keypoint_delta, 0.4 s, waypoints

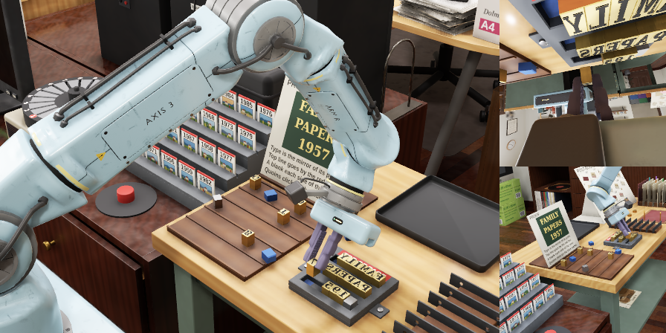R 94 716 893, -42 81 -41, 70 0 -72, 13. Base. Camera 769, 0 53 85, 100 1 0

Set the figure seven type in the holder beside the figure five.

R500502499503500497497500504 B500500500
